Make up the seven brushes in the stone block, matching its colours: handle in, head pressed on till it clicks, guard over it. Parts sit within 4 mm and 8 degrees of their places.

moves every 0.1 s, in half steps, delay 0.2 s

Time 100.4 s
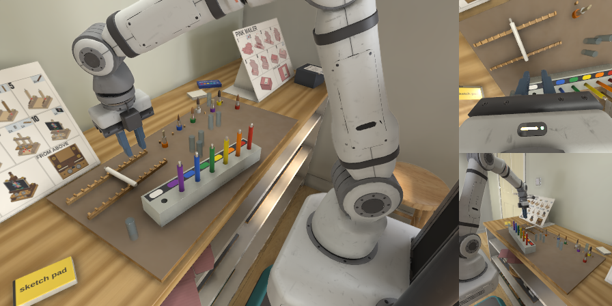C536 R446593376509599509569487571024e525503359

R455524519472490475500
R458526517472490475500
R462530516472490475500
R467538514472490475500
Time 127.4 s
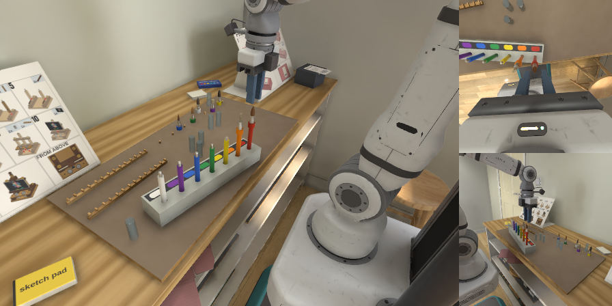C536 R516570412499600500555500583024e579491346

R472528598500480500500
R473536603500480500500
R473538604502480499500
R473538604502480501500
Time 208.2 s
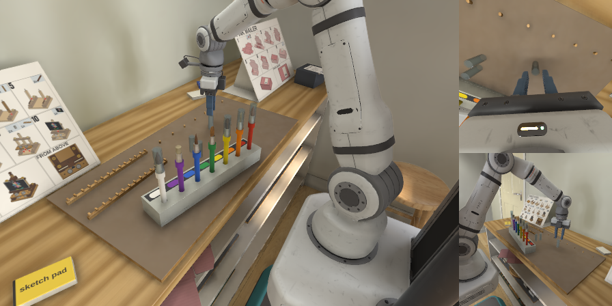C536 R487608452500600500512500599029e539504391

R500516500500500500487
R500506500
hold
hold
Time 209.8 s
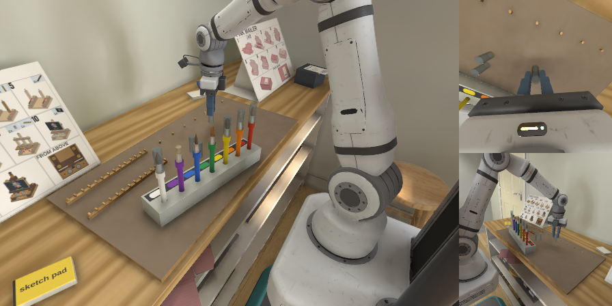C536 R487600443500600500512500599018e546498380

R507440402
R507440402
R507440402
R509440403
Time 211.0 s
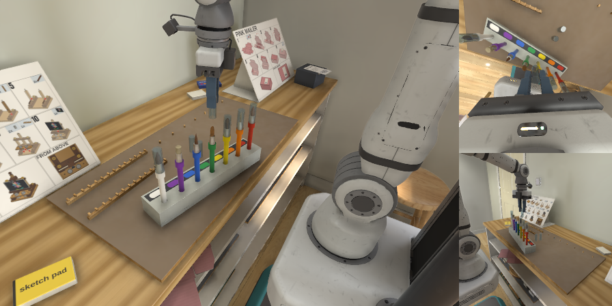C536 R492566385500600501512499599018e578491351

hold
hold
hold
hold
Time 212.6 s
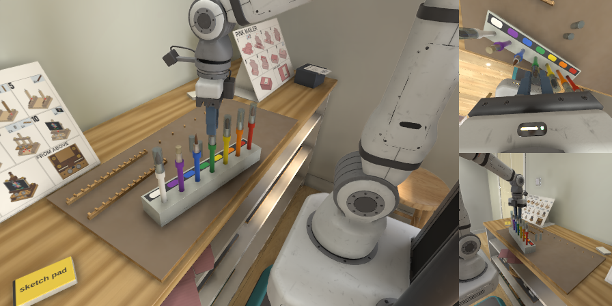C536 R492581381500600500512500599018e575490352

hold
R500504500500500500511
R500502500
hold
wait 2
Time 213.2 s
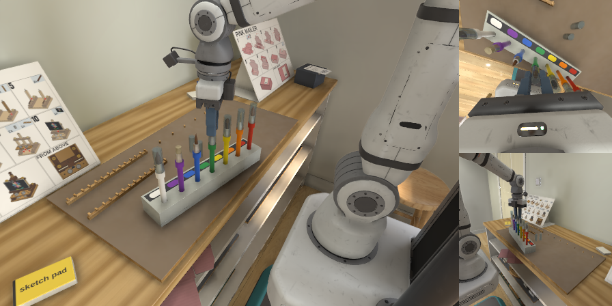C536 R492581382500600500512500599026e575490352

hold
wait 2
R500472500499502498500
R499446502
R496430513499504496500
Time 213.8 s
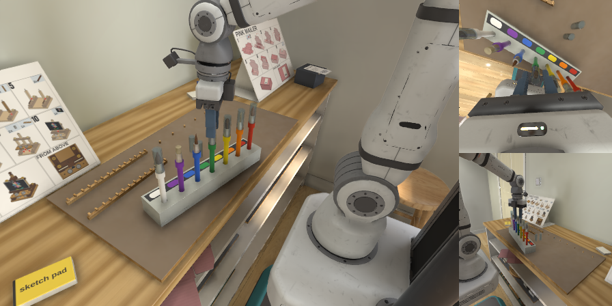C536 R492581381500600500512500599029e575490352

R492440529498506491500
R481480551497508487500
R475524566497508487500
R473560573497508487500
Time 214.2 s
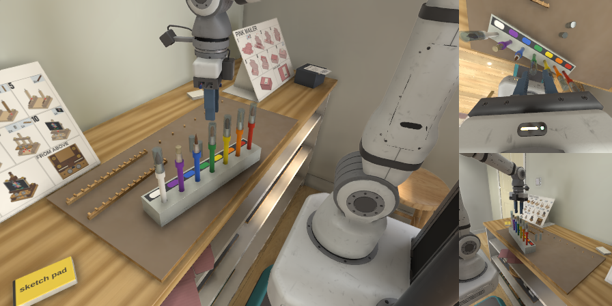C536 R491568385504600499516500599029e571490353

R474576572497510487500
R475586568498510485500
R478590564498510485500
R480590557497510487500
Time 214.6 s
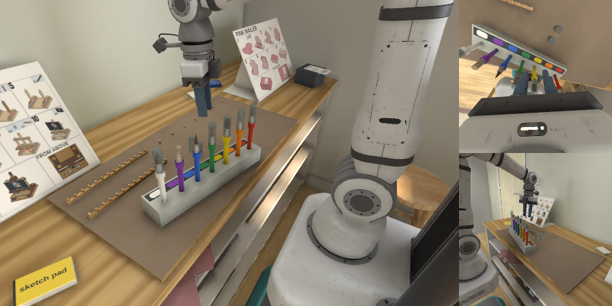C536 R485580399514599496522501598029e554493362

R484586548497508489500
R489572530498506491500
R496552515500504494500
R499528504
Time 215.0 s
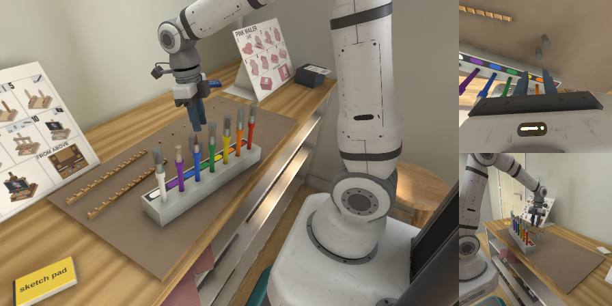C536 R482598410523597492528501596029e539498373

hold
hold
hold
hold
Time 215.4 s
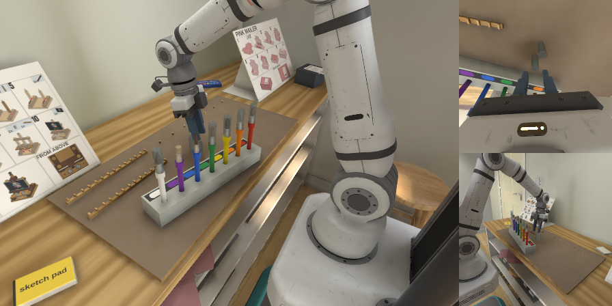C536 R481603411525597492529500596029e536500374

R500518500
R500534500
R500546500
R500540500
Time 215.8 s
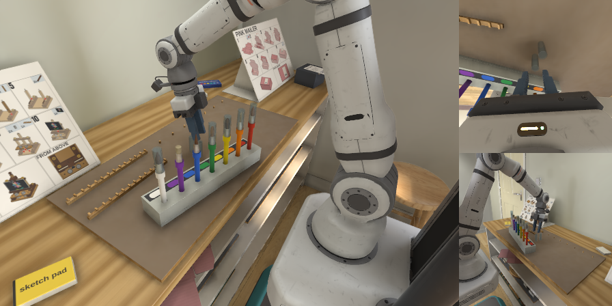C536 R481605411524597492529500596029e535500375

R501528498
R500514500500500500486
R500506500
hold
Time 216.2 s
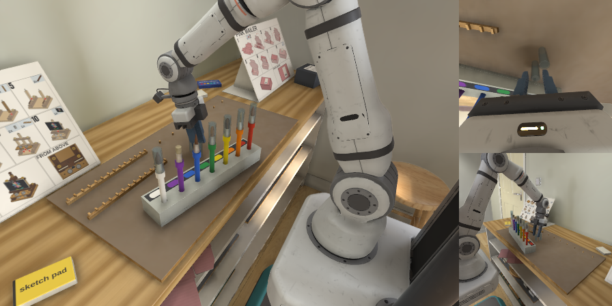C536 R481612411525597492529500596029e532502376

hold
hold
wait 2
R502474494
R501444488
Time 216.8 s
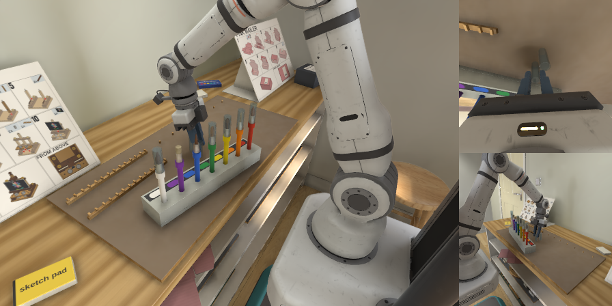C536 R481613411524597492529500596018e532502376

R502416469
R503406451
R504402435
R505404431
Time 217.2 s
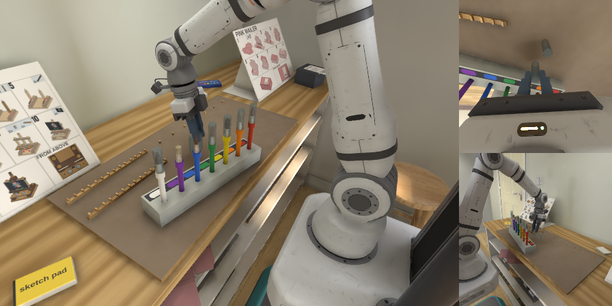C536 R482599406524597492529500596018e540498370

R506408429
R506410427
R507412425
R505416423
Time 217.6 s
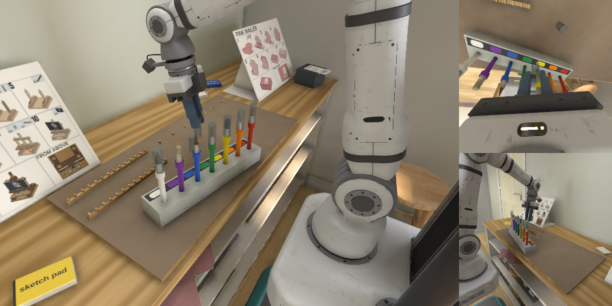C536 R483580391524597493529500596018e550493362

R503424422
R504438426
R505474447
R502508471
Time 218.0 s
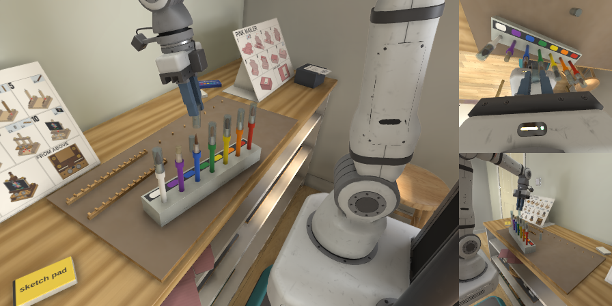C536 R484565376524597493529500596018e558491356

R501520490
hold
hold
hold
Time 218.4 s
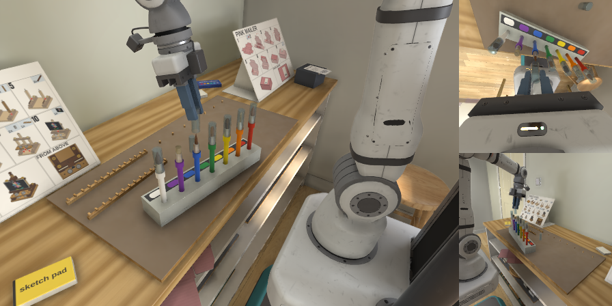C536 R484566372524597492529500596018e559491356

hold
R500508500
R500518500
R500528500
R499532502
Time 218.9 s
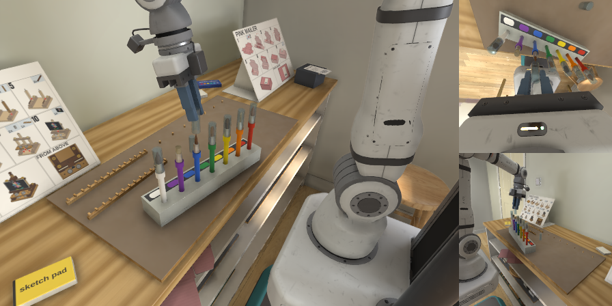C536 R484568372525597492529500596018e559491356

R499534502
R500534500
R501534498
R501532498
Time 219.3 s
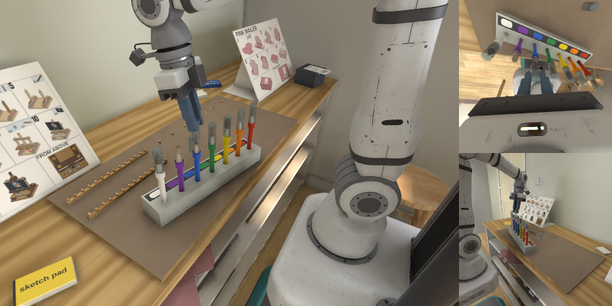C536 R484575372525597492529500596018e557492356

R500528500
R500520500
hold
R500504500
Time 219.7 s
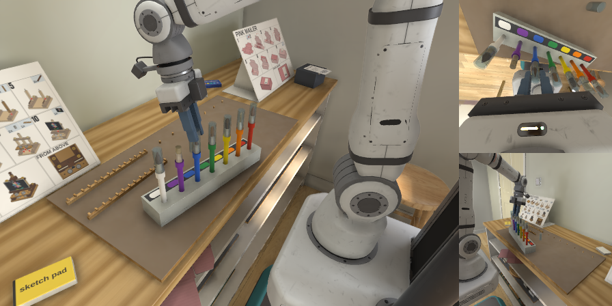C536 R484580372525597492529500596018e555492357

hold
hold
R500502500500500500511
hold
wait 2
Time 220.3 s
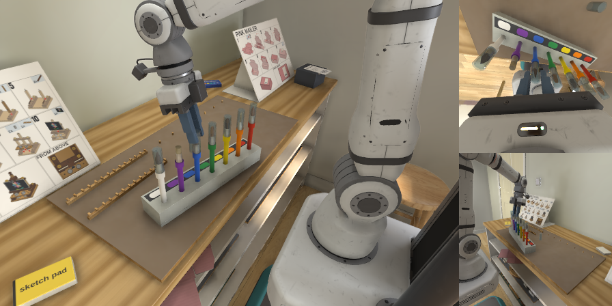C536 R484580372525597492529500596029e555492357

hold
hold
hold
R500474500
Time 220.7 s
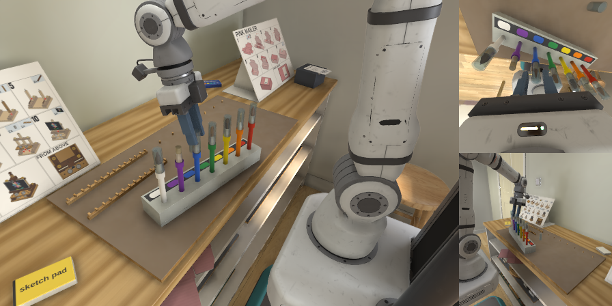C536 R484580372524597492529500596029e555492357

R499448504
R498436516501500504500
R495450532502500507500
R488484557504500509500
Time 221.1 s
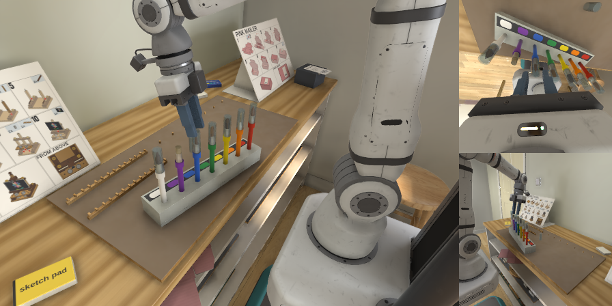C536 R484572373524597492529500596029e557492356

R485520577504500509500
R481548588503500511500
R481558588505500512500
R483560589505500512500
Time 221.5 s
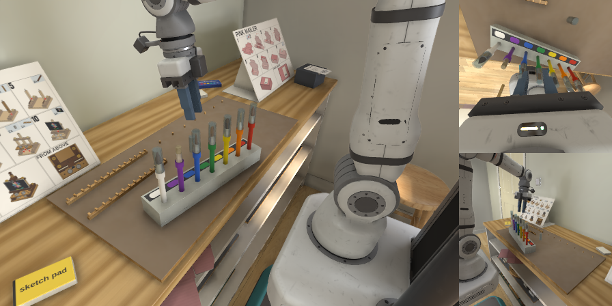C536 R481574387517598494529501596029e556492359

R481562590505500512500
R483562591504500514500
R482564584504500514500
R485570575505500512500
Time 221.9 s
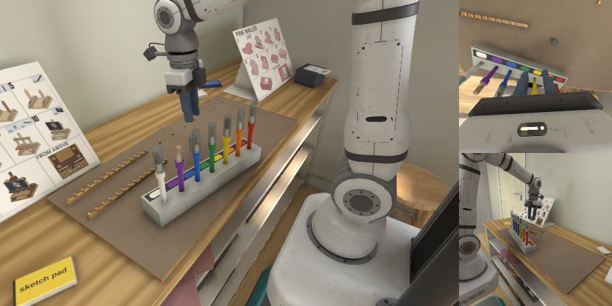C536 R477586405509600497529501596029e549494365

R487574561505500512500
R492566537504500509500
R498548516
R499526504501500502500
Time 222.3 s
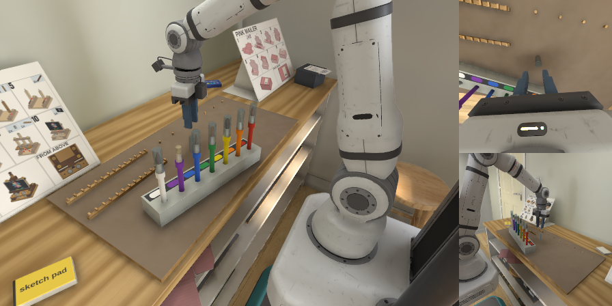C536 R475600417501600499529501596029e543497372

hold
R500500500
R501500498
hold
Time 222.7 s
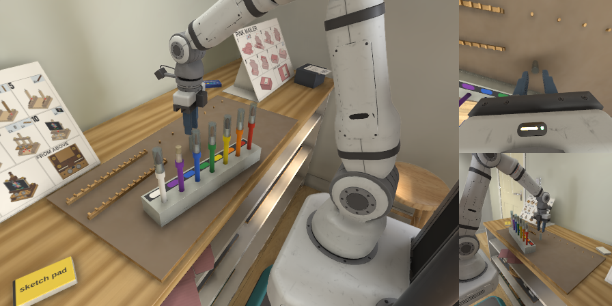C536 R475603418500600500529500596029e542497373

hold
R500518500
R500536500
R500548500
R500544500
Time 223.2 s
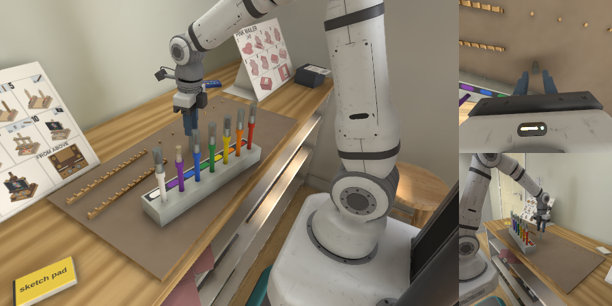C536 R475607418500600500529500596029e540498374

R500530500
R500516500500500500487
R500506500
hold
